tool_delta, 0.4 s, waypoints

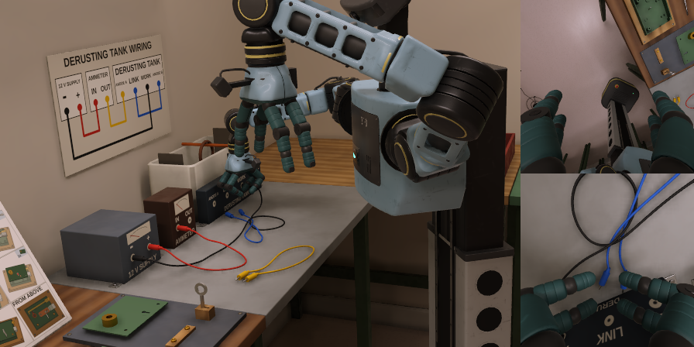R -94 603 1905, 0 100 0, -79 0 -61, 23, tips 19 -20 109, 19 20 109, -19 19 109, -19 -20 109. L 0 255 1011, 0 100 0, -55 0 83, 112, tips 19 66 131, 19 -66 131, -19 -66 131, -19 66 131. Base. Camera 664, -2 27 96, 100 7 0

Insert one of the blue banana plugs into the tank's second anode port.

R500499516500500505495t500503498i500496498m500496498r500504498 L501500500500500500500 B500500500
